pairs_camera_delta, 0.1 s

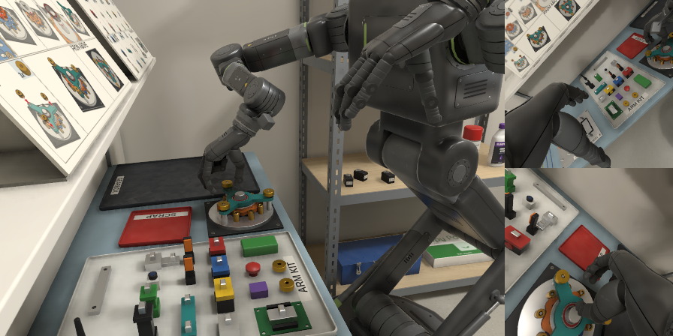R -65 42 882, 4 92 38, -98 11 -16, 37, tips 15 21 124, 24 73 125, 7 73 125, -10 40 66, -21 39 59. L 177 -68 499, 5 92 38, 100 -3 -4, 96, tips 15 12 123, 21 -106 124, 4 -106 125, -13 -107 122, -28 -104 102. Base. Camera 1185, -4 -93 -38

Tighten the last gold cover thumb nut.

R: position x=-1 y=+14 z=-32 rotation rx=-1.0 ry=-7.4 rz=-3.0 grip=-1 thumb thumb_x=+0 thumb_y=+0 thumb_z=+0 index index_x=+0 index_y=+0 index_z=+0 middle middle_x=+0 middle_y=+0 middle_z=+0 ring ring_x=+0 ring_y=+0 ring_z=+0 little little_x=+0 little_y=+0 little_z=-1 | L: position x=+0 y=+0 z=+0 rotation rx=+0.0 ry=+0.0 rz=+0.1 | base forward=+0 left=+0 turn_left=+0.0
